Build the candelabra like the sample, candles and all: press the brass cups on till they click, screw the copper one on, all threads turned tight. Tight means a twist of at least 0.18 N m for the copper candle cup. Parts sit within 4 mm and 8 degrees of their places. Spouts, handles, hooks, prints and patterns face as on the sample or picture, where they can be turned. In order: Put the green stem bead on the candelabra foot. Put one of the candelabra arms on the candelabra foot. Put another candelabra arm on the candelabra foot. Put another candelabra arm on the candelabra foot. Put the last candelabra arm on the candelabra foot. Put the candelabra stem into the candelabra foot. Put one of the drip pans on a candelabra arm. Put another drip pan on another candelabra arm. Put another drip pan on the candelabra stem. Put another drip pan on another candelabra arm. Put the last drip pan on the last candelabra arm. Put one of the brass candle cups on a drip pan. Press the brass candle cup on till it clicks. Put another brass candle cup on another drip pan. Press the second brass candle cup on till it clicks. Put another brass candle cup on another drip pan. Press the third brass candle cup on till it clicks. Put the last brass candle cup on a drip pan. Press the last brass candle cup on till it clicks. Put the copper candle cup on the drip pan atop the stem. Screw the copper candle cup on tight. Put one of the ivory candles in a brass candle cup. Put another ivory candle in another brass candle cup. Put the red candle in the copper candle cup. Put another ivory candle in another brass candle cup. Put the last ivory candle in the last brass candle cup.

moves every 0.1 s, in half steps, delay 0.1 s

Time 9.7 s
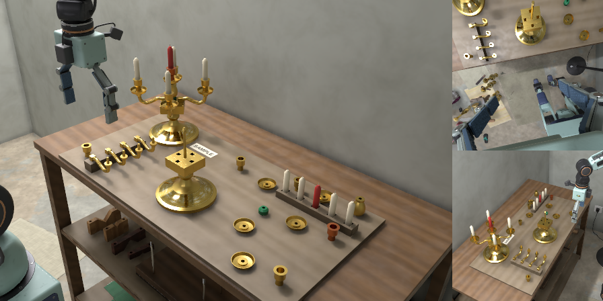C531 R425616497500600500577500436138e410518416

hold
R500494500
R500480500e500482500
R500464500e500464500
R500454500e500456500
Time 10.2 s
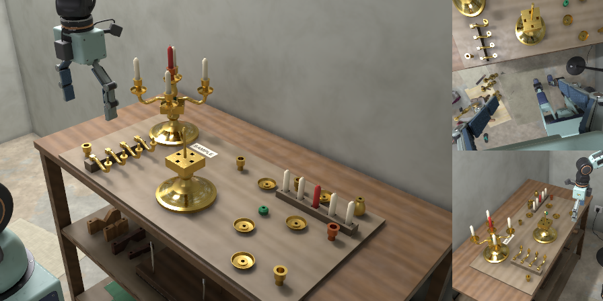C531 R425612497500600500577500436138e410516416

R500458500e500458500
R500468500e502460501
R500486500e503476503
hold
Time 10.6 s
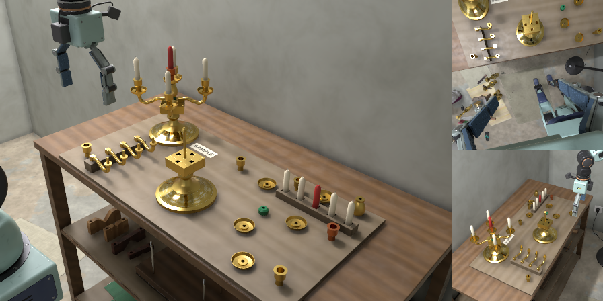C531 R425604497500600500577500436138e410507416

R500500500
hold
hold
hold
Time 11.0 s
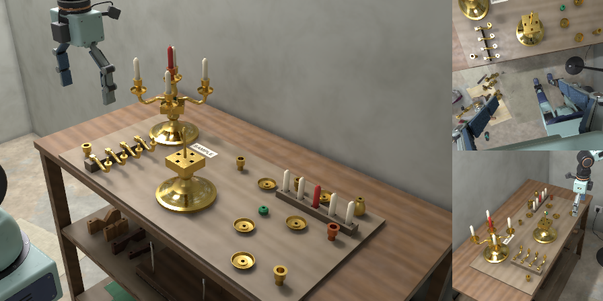C531 R425605497500600500577500436138e410506416

B507497498
B519493494
B533487489
B544482486
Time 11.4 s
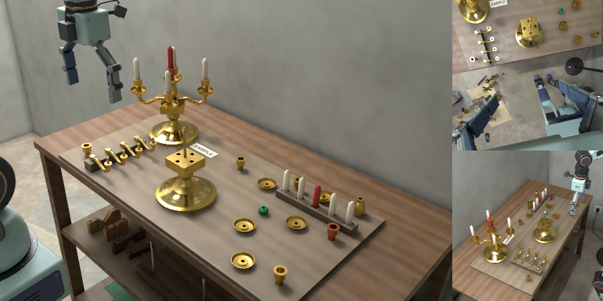C531 R430604499500600500576500435138e413506417

B552479484
B553478483
B552479483
B546481485
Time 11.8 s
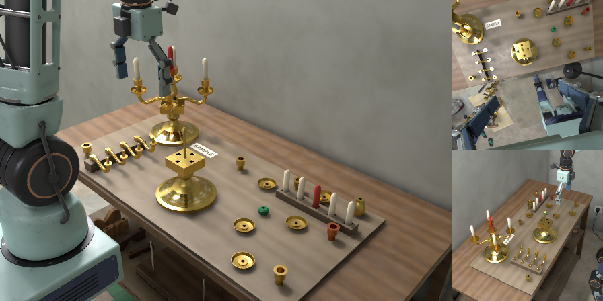C531 R457605509500600500573500431138e434506427

B537485488
B524490492
hold
hold
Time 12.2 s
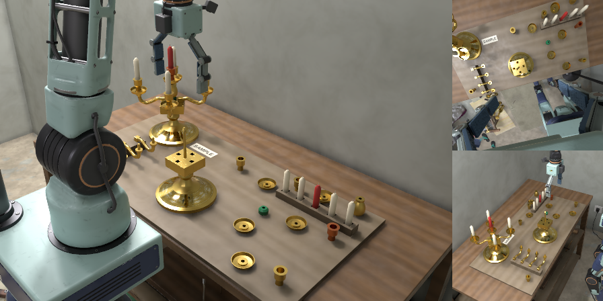C531 R475605514499600500570500429138e451506434

hold
hold
hold
hold
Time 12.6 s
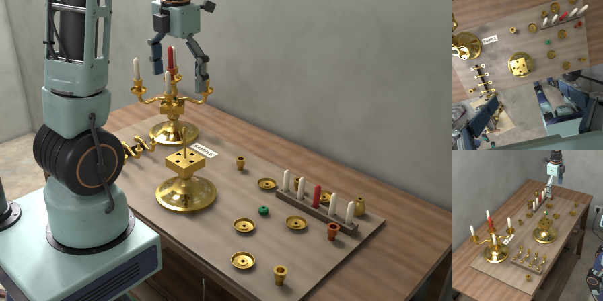C531 R473604514500600500570500429138e451506434

hold
R503492500500500500460
R508490499500500500460
R521508497500500500460
R535536496500500500460
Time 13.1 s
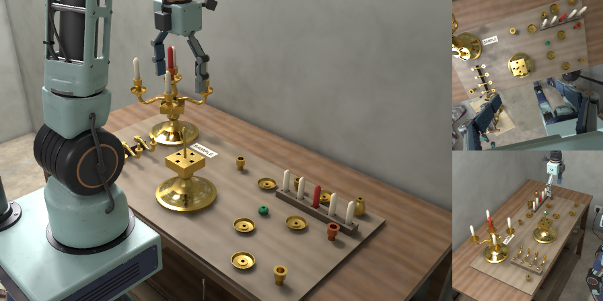C531 R475603514500600500570500429122e451506434

R548562496500500500460
R558580494500500500460
R563584493500500500460
R562584492
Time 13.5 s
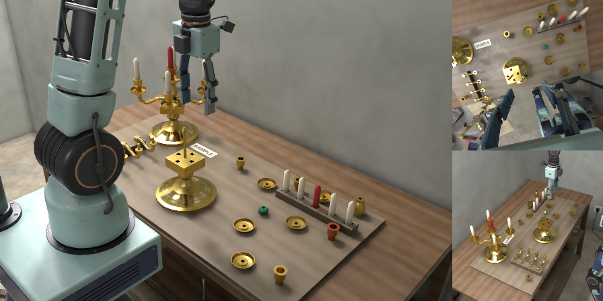C531 R486618512499600500570500429064e457508438

R562584492
R560584493
R563586493
R563584493
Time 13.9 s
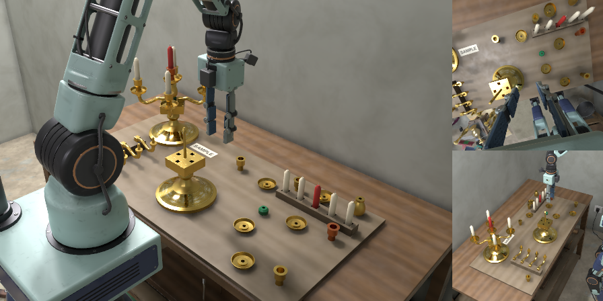C531 R499636511499600499570500429046e469513446

R562584492
R560584493
R562584495
R563584493
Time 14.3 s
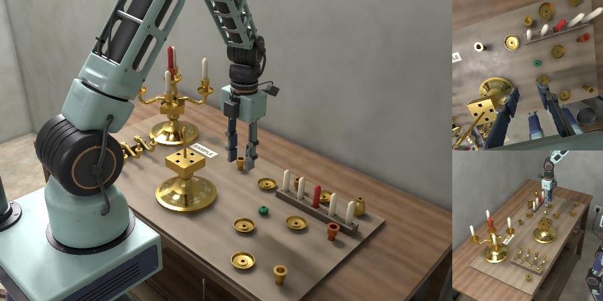C531 R513655509499600499570500429046e482522454

R562584492
R558582494
R541574495
R523560498
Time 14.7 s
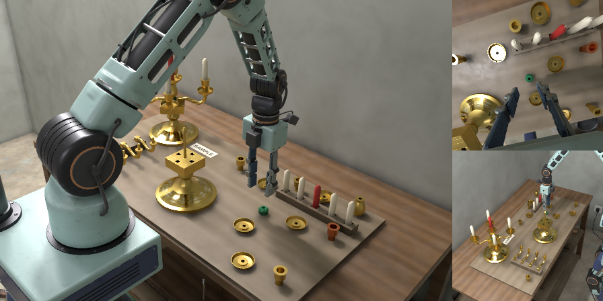C531 R525673507499600499570500429046e494534460

R508540499
R502522501
R500508500
hold
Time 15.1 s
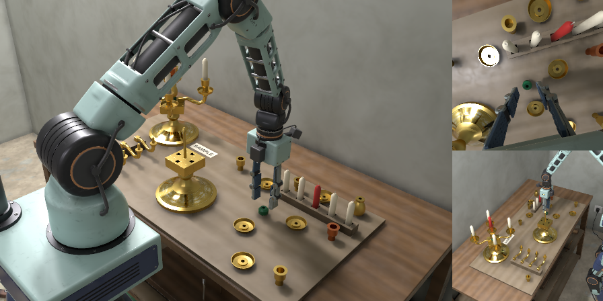C531 R527681507499600500570500429046e498541463

hold
R500500500
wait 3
R499510502500498500500
R497522503
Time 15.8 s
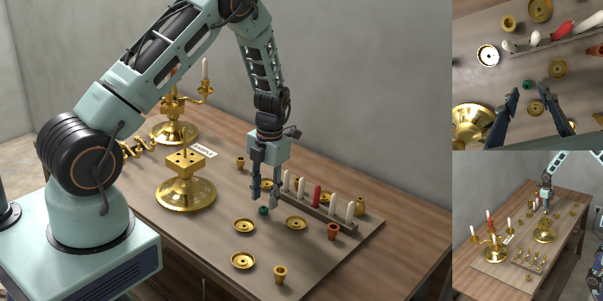C531 R527681507500600500570500429046e498541463

R499530502e513522506
R500532500
R500526500
R499518502
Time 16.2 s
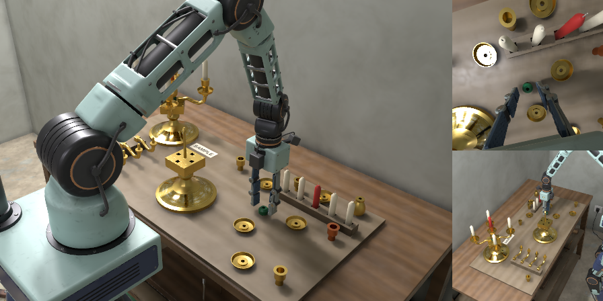C531 R527686507500600500571500429046e501545465

hold
R500502500
hold
R500500500500500500468
hold
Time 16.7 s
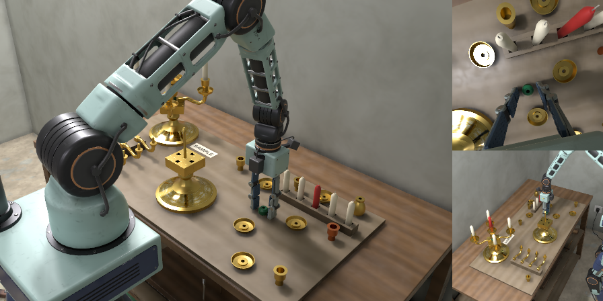C531 R527689507500600500571500429046e501547466

hold
hold
hold
hold
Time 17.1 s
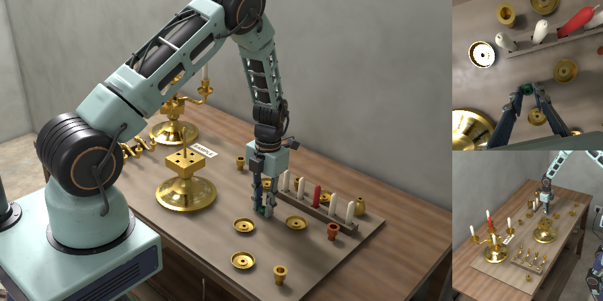C531 R527689507500600500571500429026e501547466

hold
hold
R500492500
R500478500
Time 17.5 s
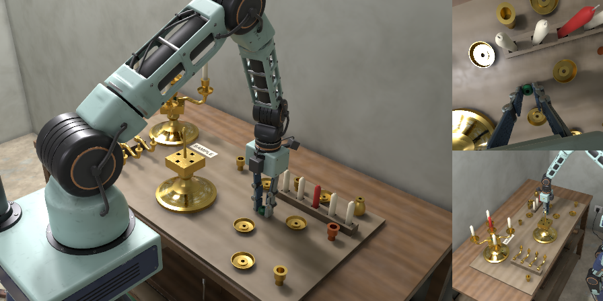C531 R527689507500600500571500429026e501547466

R497454500500502500500
R494428500500506500500
R488406505500508500500
R477398509499508502500
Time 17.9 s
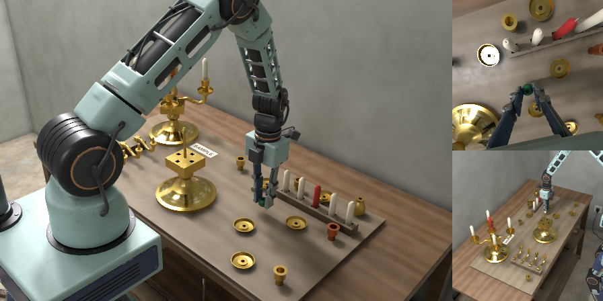C531 R526679507500600500569500428026e498540462

R463396513499510502500
R449404517499510502500
R437412522500510500500
R427420527500510500500
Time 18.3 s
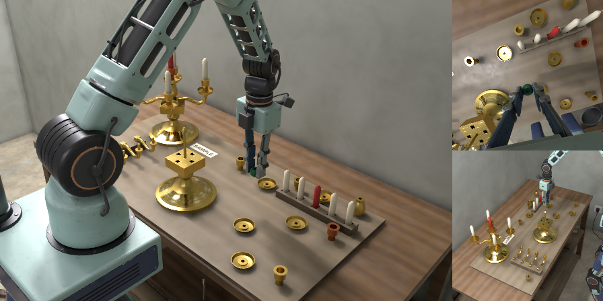C531 R519657510500600500564500423026e486527456

R419430531499508502500
R412440533499508502500
R409446533499510502500
R406450533499510502500
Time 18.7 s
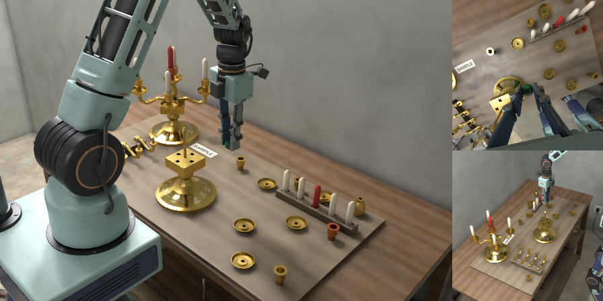C531 R502642517500600500559500419026e473518454

R409452533500508500500
R412454533500508500500
R428470526500508500500
R449494520500506503500
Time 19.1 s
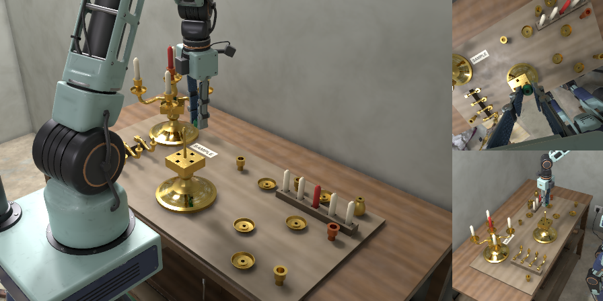C531 R482631524500600500553499415026e463514453

R473512511
R489518504
R497514500
hold
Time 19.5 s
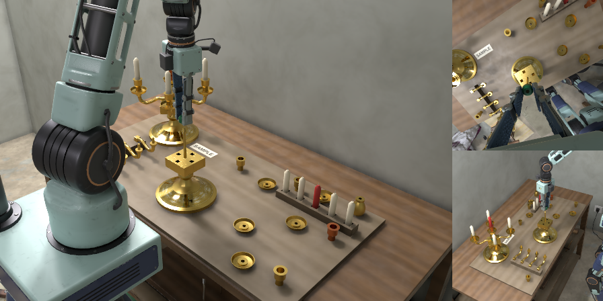C531 R475632527499600500551500414026e461515455

hold
hold
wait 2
R500506500500502497500
R502514501
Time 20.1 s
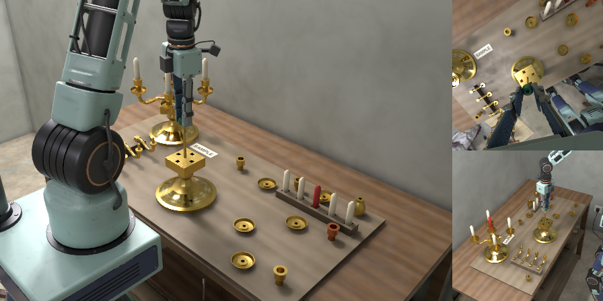C531 R475633527499600500551500414026e461515455

R500518503
R500516500
hold
R500502500
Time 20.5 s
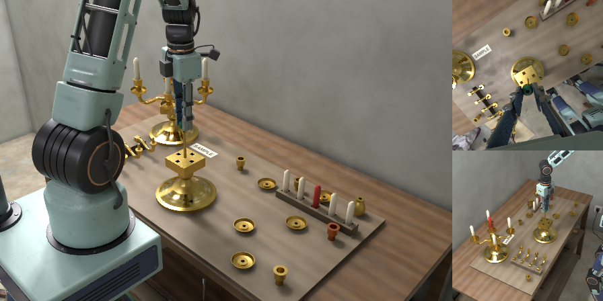C531 R475636528500600499550499413026e462516457

hold
R500500500
hold
hold
hold
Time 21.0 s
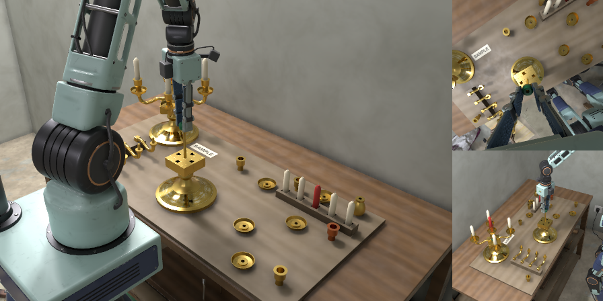C531 R475636527501600500550499413026e462516457

R498500499
hold
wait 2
R500514500
R500530500e514510514
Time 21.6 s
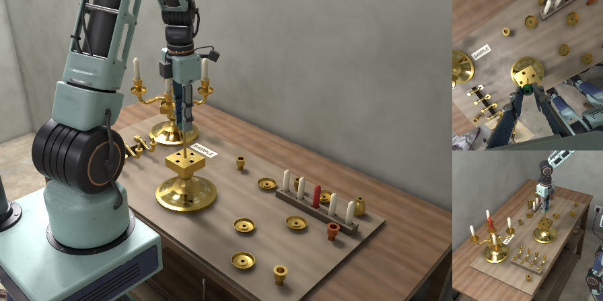C531 R475636527501600500550499413026e462516457

R500546500
R500556500
R498560499
R498556499
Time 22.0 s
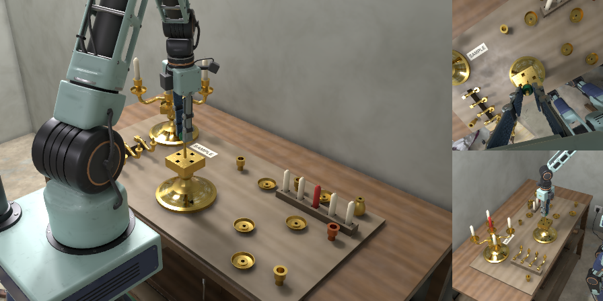C531 R475645527501600499550499413026e465519462

R498546499
R498536499
R498524499
R498512499
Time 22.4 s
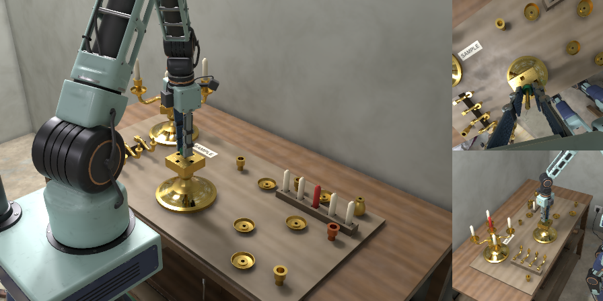C531 R475656527501600500550499413026e466523467

hold
R498500499500500500512
hold
R500500500
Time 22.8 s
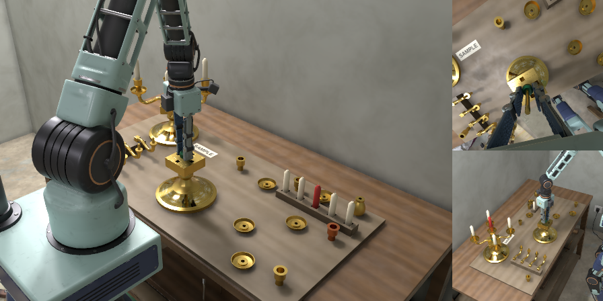C531 R475658527501600500550499413027e467524468

hold
R502496501
R500482500
R500462500500502500500
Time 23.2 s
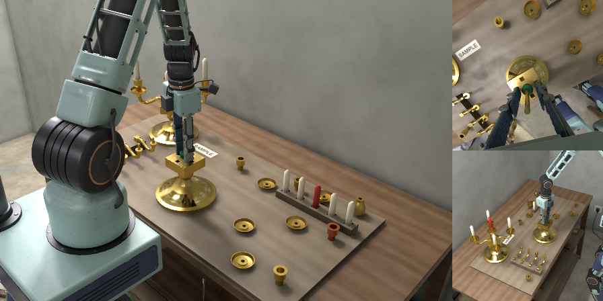C531 R475657527501600500550499413038e467524468

R500432500500514500500
R500408500500528500500
R499400502502534501500
R496408505500534503493
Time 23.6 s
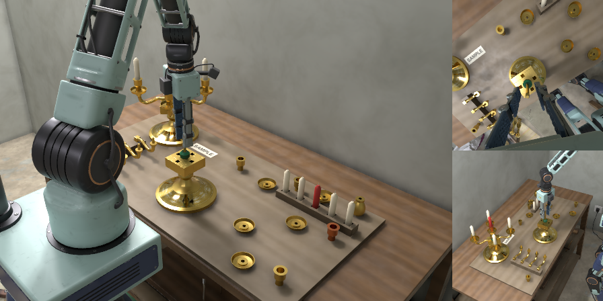C531 R474644527501600500541500409038e463518461

R483442517500530503500
R466480534502526501500
R448516553500530500500
R436540564499534502500
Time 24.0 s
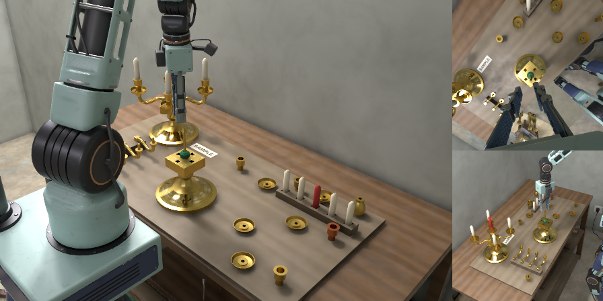C531 R471631531499600501519501402031e458515457

R431550570500538503500
R431552570503538503500
R429550568503538503500e478544563
R430550567503538503500e474546562
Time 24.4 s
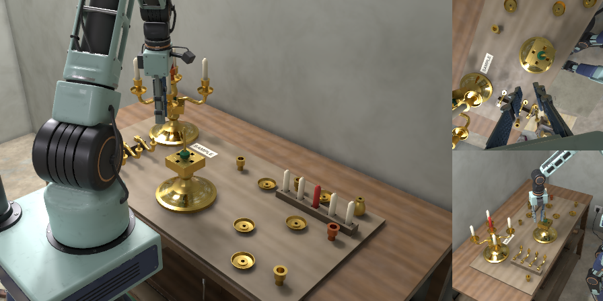C531 R457640546498600501492501400031e455523471

R432550568503538503500e467550561
R431550570503540503500e461554559
R429550568503540503500e458560556
R431550570503538503500
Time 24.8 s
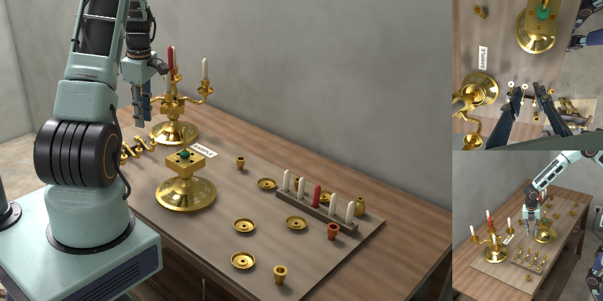C531 R442651561497600502464501407031e448534485

R432548568503538503500
R436548564503536503500
R453550547503532503500
R473550529503524503500
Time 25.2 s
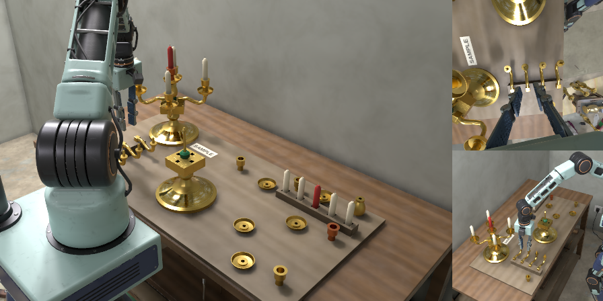C531 R427662575497600503439501421031e438550496

R491538514503514503500
R496524505502506501500
hold
hold
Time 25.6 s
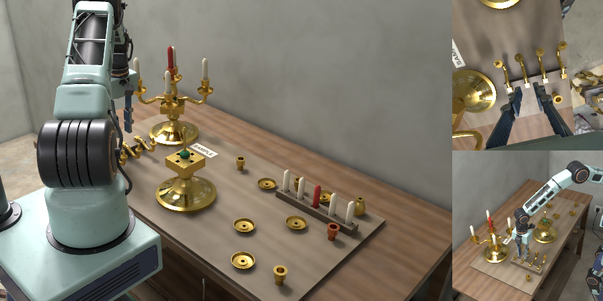C531 R424670579496600504430500429031e435557500

R503500500
hold
hold
hold
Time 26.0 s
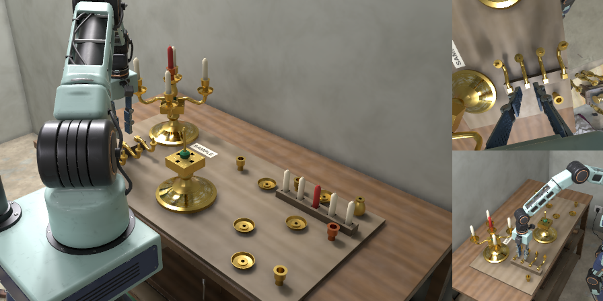C531 R424670579496600505430500429031e435558500

R500514503
R500530503
R500542503
R499542504
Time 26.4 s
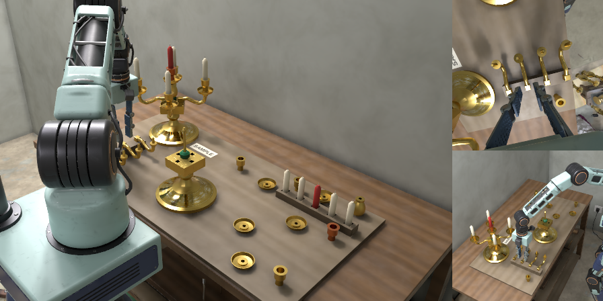C531 R424675580496600504430500429031e435560501

R500536503
R499524502500502500500
R499510502
hold
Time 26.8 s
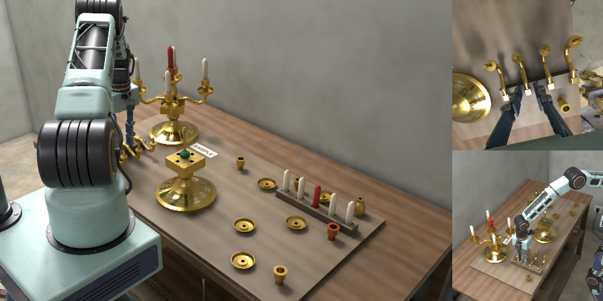C531 R424681580496600504429500429031e434565503

hold
R500500500500500500476
hold
hold
hold
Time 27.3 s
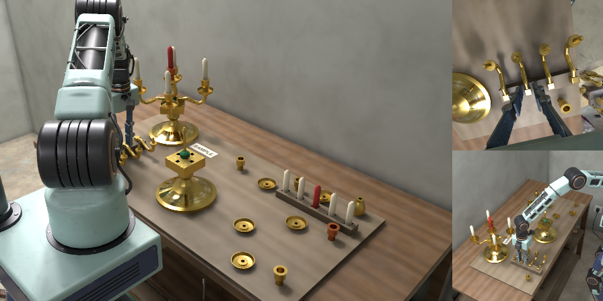C531 R424681580496600504429500429022e434565503

hold
hold
R501498498
R501484498
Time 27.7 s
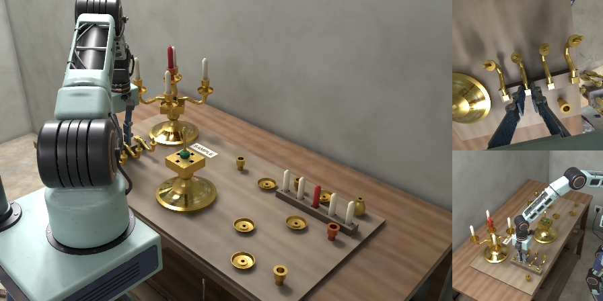C531 R424681580496600504429500429015e434565503

R501466498
R504454498500496500500
R507454495500490500500
R517450486498480499500
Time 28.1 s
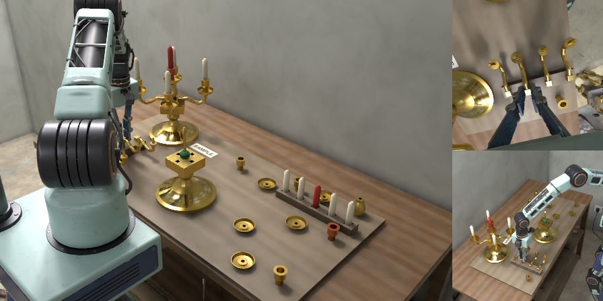C531 R424675580496600505430500429015e435561502

R529442475500470497500
R544444464500464497500
R554452454498462499500e548442468
R561458449498460499500e552444466
